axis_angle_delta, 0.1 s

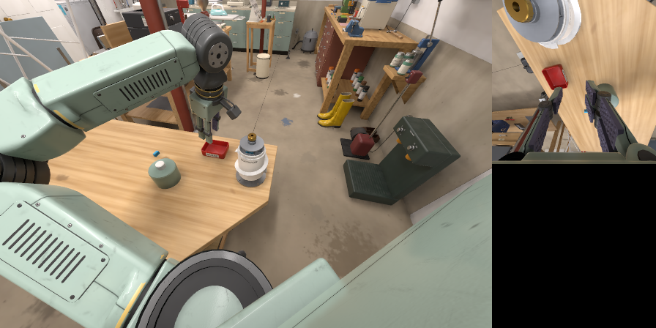R 644 -126 233, 29 4 -96, -54 83 -13, 39. Base. Camera 226 -35 547, 59 -30 -75, -45 -89 0

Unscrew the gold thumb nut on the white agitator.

position: -1.1 -2.6 0.9; rotation: 0.23 0.20 -0.95 20.0
base: 0.0 0.0 0.0
